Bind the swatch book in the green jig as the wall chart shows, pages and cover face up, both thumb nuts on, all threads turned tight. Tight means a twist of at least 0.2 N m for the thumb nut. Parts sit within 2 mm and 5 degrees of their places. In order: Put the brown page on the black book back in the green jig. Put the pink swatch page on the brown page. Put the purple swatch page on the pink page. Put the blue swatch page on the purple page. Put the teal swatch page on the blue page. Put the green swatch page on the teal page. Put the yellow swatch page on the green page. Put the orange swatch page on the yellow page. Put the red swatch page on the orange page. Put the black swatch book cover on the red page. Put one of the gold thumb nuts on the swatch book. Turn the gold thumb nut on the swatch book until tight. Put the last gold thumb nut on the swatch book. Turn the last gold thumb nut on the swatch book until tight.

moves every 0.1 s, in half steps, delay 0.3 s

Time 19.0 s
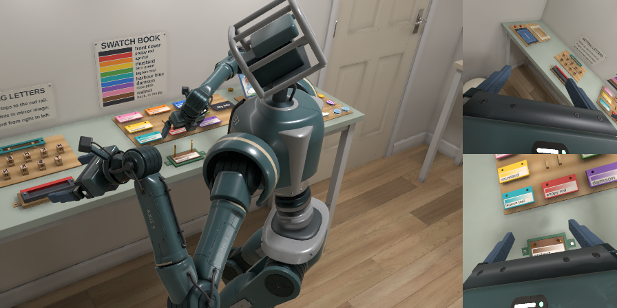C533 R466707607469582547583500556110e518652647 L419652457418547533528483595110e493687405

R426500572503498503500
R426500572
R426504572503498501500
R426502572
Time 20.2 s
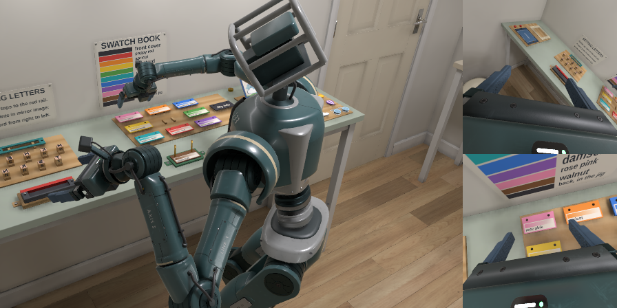C533 R416705657466580550582500557110e510653643 L419652457418547533528483595110e493687406

R495534504
R498516501
hold
hold
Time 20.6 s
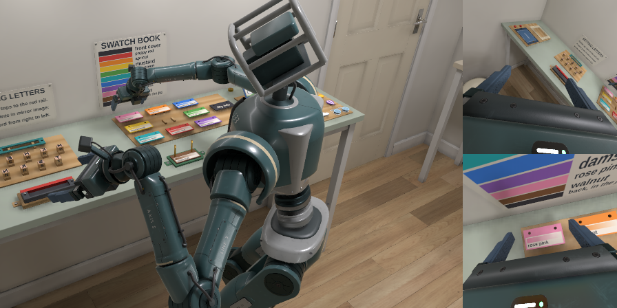C533 R410712663466579551582500557110e503658637 L419652457418547533528483595110e493687406

hold
R499516503
R496530508500498500500
R496534508
R495532506
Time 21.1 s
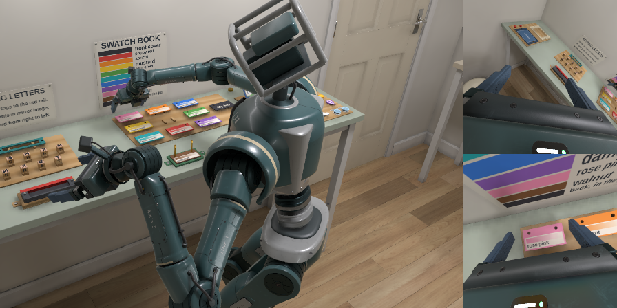C533 R410714664465579551582500557110e503659637 L419652457418547533528483595110e493687406

R495526506
R497520505
hold
R500502500
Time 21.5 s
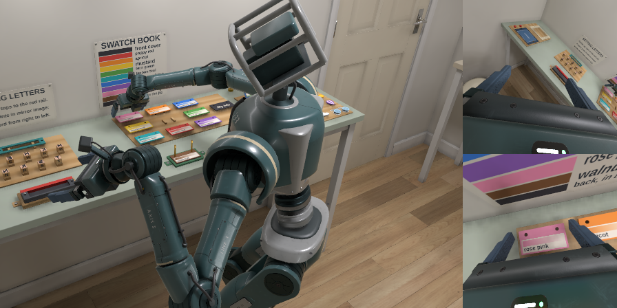C533 R409721665465579550582500558110e502663635 L419652457418547533528483595110e493687406

R500500500498500501476
R500500500
R500500500500500500500
hold
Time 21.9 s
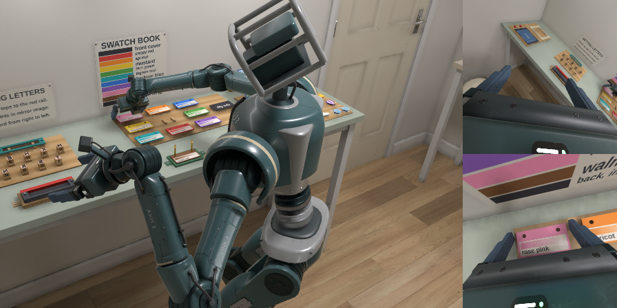C533 R408724666465579551582500557110e501664634 L419652457418547533528483595110e493687406

hold
hold
R500478500
R499454498e505470509
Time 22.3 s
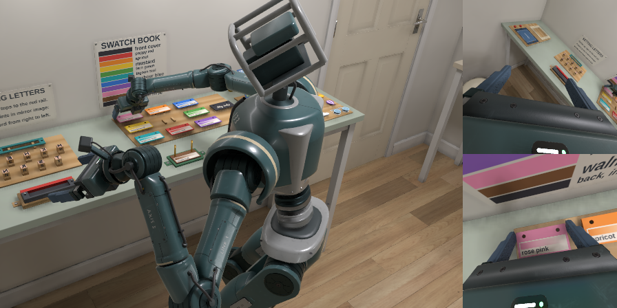C533 R408724666465579550582500557099e501665634 L419652457418547533528483595110e493687406

R503432497
R512424490
R534434468
R556458445500502500500
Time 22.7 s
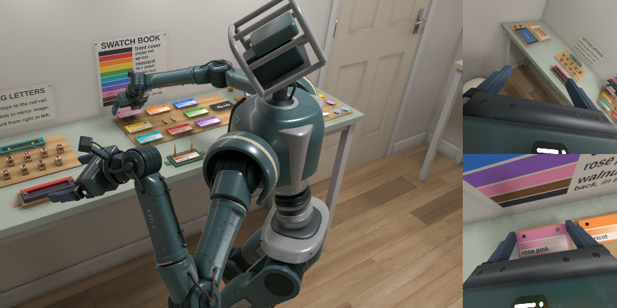C533 R408717665464579550582500558099e502661635 L419652457418547533528483595110e493687406

R567480435
R572494429
R574500428
R574502428e531488518
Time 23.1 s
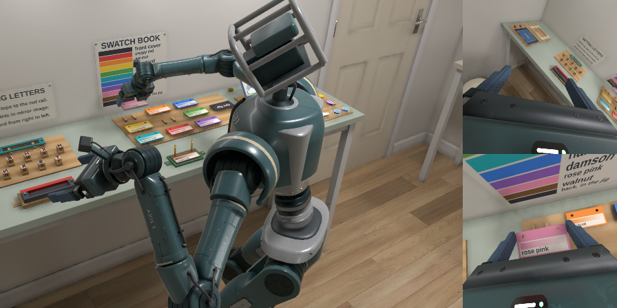C533 R417704656464579550582501557099e509654642 L419652457418547533528483595110e493687406

R573502427
R573500427500502500500
R573500427
R573502427
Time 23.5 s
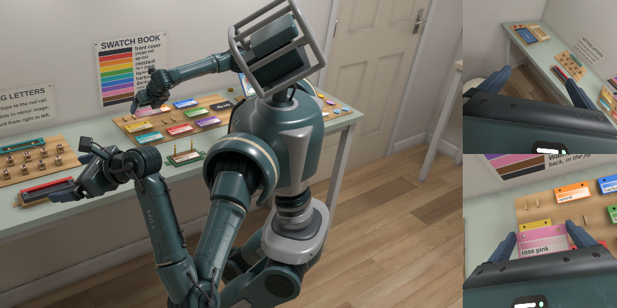C533 R433704640465579551582500557099e518651647 L419652457418547533528483595110e493687405

R573502427
R573502427
R573502427497502499500e482498491
R569506428e472498484
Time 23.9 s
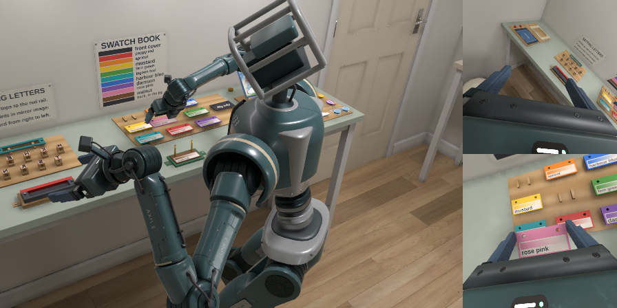C533 R449704624464578551582500557099e521651649 L419652457418547533528483595110e492687405

R560518437e466500479
R546532452e469502481
R527534473e479504488
R512530490e489510493
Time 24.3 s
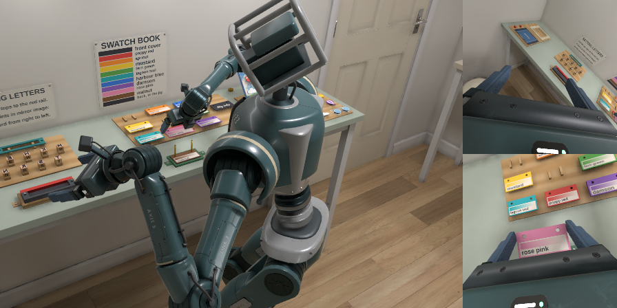C533 R463704610465579551583501556099e518651647 L419651457418547533528483595110e493686406

R503518497
hold
hold
hold
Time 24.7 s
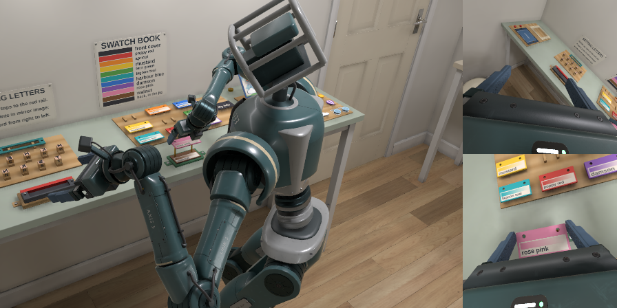C533 R470712603466579551583500556099e513652645 L419652457418547533528483595110e493687406

R500500500
R500504500
R499508498
R499508498
R500510500
R500512500
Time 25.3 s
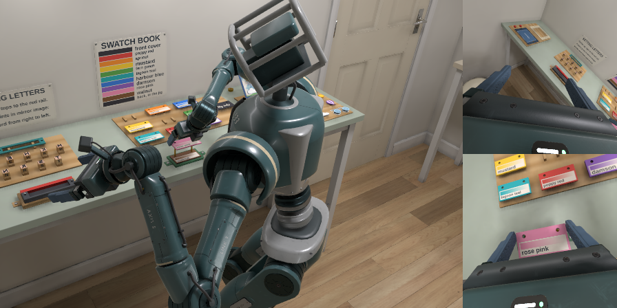C533 R470712603466579551583500556099e513653644 L419652457418547533528483595110e493687406

R500510500
R500510500
R500510500
R500510500
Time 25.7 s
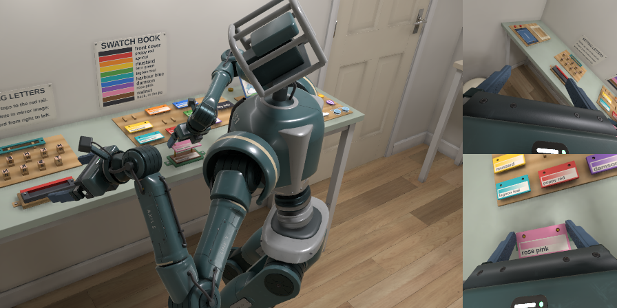C533 R470715603466579551583500556099e512654644 L419652457418547533528483595110e493687406

R500510500
R502510499
R502510499
R500510500
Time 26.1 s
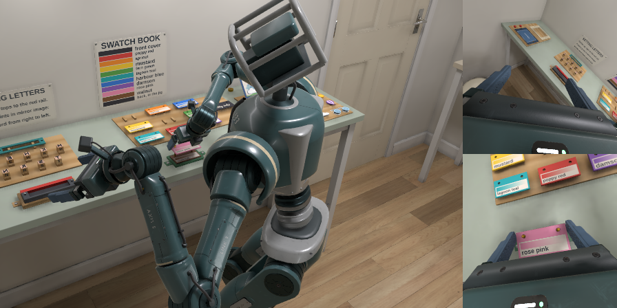C533 R470717603466579551583500556099e512655644 L419652457418547533528483595110e493687406

R500510500
R499510498
R499512498
R500512500
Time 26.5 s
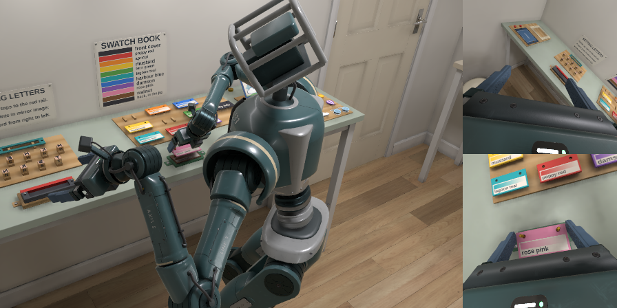C533 R470719603466579551583500556099e512657644 L419652457418547533528483595110e493687406

R501510502
R500510500
R500510500
R500510500
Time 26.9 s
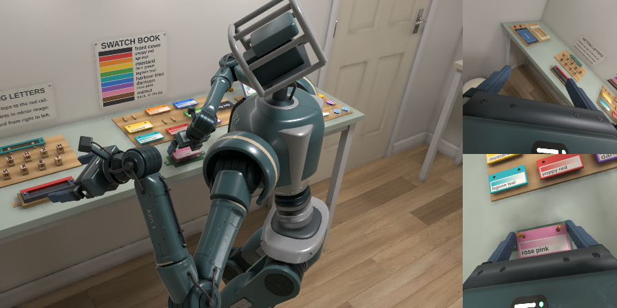C533 R470722603466579551583500556099e512658643 L419652457418547533528483595110e493687406

R500508500
hold
hold
hold
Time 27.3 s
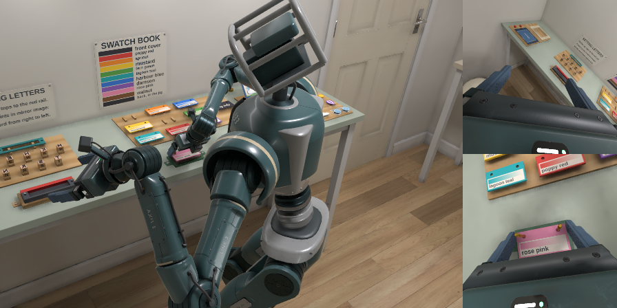C533 R470724603466579551583500556099e512660643 L419652457418547533528483595110e493687406

R500500500500500500511
hold
hold
hold
R500488500
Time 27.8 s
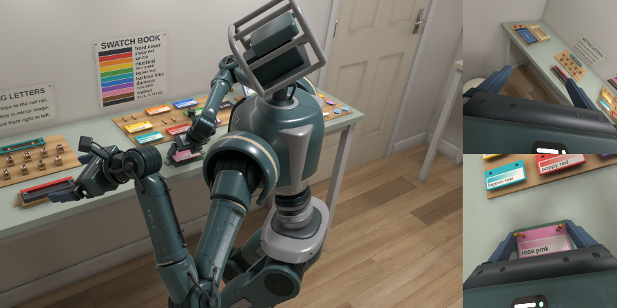C533 R470724603466579551583500556101e511660643 L419652457418547533528483595110e493687406

R500468500e501474504
R501446504
R501426508
R503428529497500499500
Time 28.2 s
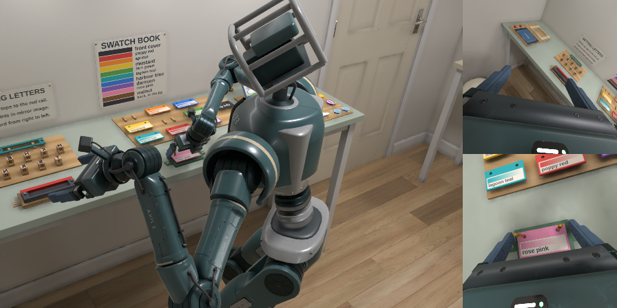C533 R470723603466579551583500556110e512659643 L419652457418547533528483595110e493687406

R505446563497500497500
R509470587497500497500
R512490597497500497500
R515498600497500497500
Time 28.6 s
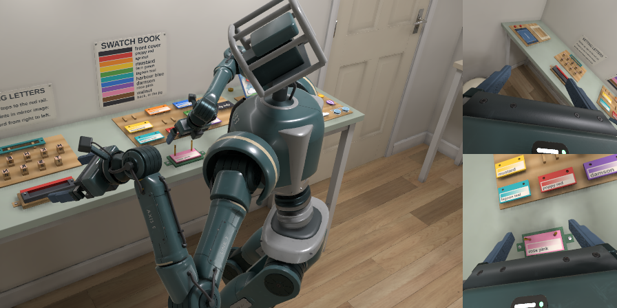C533 R470709605466580550583501556110e517651647 L419652457418547533528483595110e493687406

R517500601496500495500e610502524
R525502599494500495500e604504511
R531502597
R536502595497500497500
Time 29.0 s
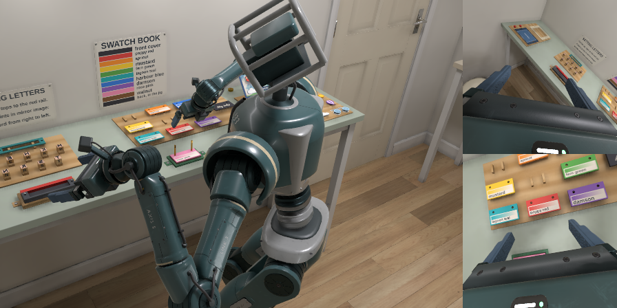C533 R473705626468582547583500556110e541650656 L419652457418547533528483594110e493687406

R542500594497500497500
R541510584497500497500
R534530569
R523540547
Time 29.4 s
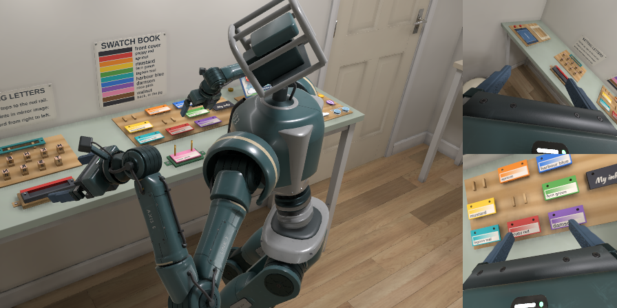C533 R479705645469584545583500556110e564652657 L419652457418547533528483594110e493687406

R512542524
R504530507
R502514499
R500502500
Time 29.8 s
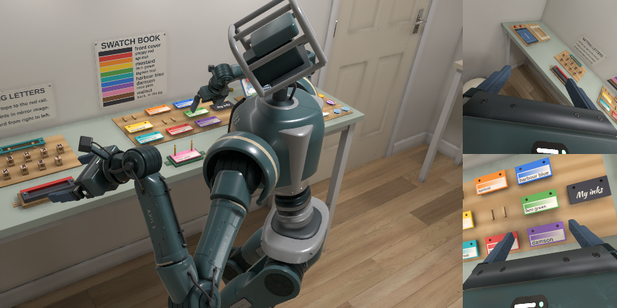C533 R488711663471586543583500556110e577655654 L419652457418547533528483595110e493687406

hold
hold
R499514503
R497528505497498499500
R495534506
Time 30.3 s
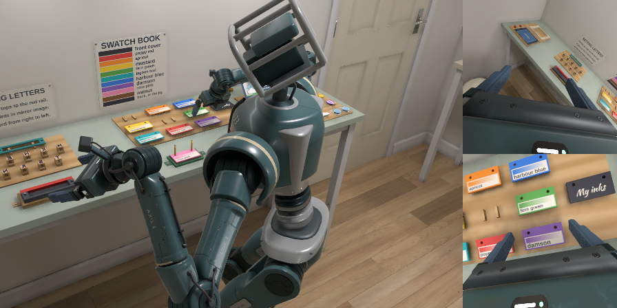C533 R488715664471585543583500556110e577655654 L419652457418547533528483595110e493687406

R495532506
R497526505
R497518503
R498510501
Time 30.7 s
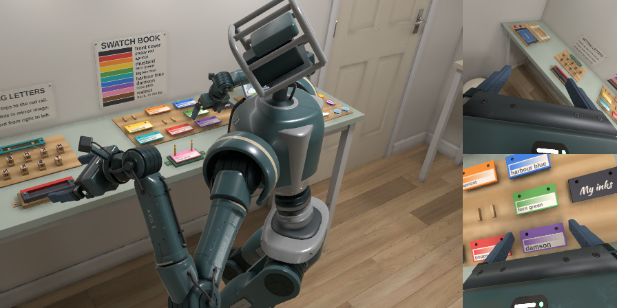C533 R488719665471586542582500557110e576655655 L419652457418547533528483595110e493687406

hold
hold
R500500500500500500476
hold
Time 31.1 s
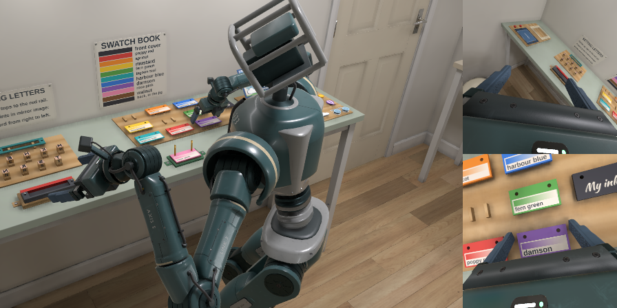C533 R487724666471586542582500557110e574656655 L419652457418547533528483595110e493687406

hold
hold
hold
hold
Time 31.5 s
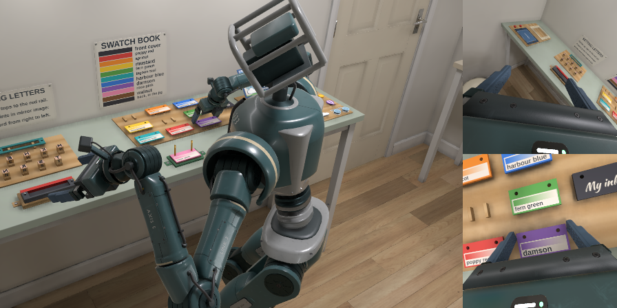C533 R487724666471586542582500557100e574656655 L419652457418547533528483595110e493687406

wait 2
R500478500
R500454500
R498434494
R495426485
R488438456
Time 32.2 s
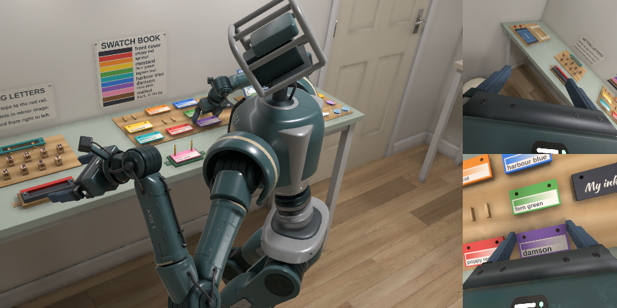C533 R487723666471586542582500557099e575656655 L419652457418547533528483595110e493687406

R480460424500502500500
R475480407e437482512 Le500502500
R474494403e423478510
R474500403
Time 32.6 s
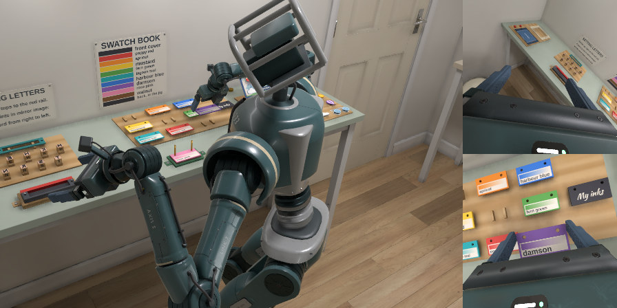C533 R486708661471586542582500557099e575654655 L419652457418547533528483595110e493687406

R475502401500502500500
R473500402
R473502400e391484486
R473502402498500501500e389484474
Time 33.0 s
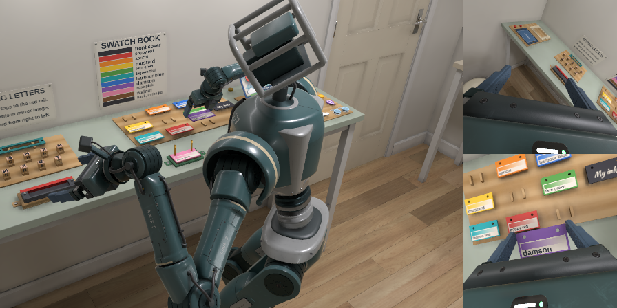C533 R480705640471586542583500556099e559651657 L419652457418547533528483595110e493687406

R474502405e393488467
R479510419
R484522436
R490528461
